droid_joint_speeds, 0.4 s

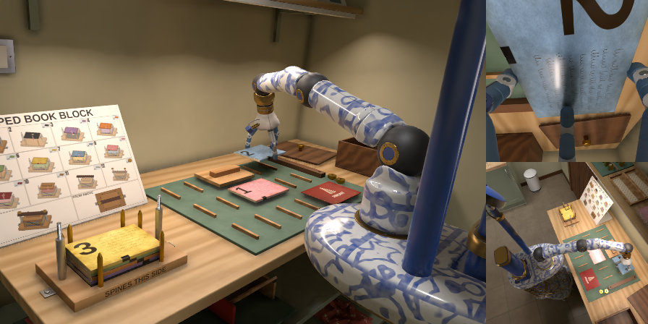R joints 15 71 -22 33 5 70 10, 675 -306 90, 2 -30 -95, 85 -50 17, 96, tips 0 -70 147, 72 40 145, -13 8 147. Torso joints 523. Base. Camera -265 873 508, 64 -71 -31, -72 -69 8

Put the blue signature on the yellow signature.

[-0.45, -0.53, -0.08, 1.03, -0.04, -0.40, 0.18, 0.43, 0.000, 0.000, 0.000, 0.000, 0.000, 0.000, 0.000, 0.000, 0.000, 0.000, 0.000, 0.000, 0.000]
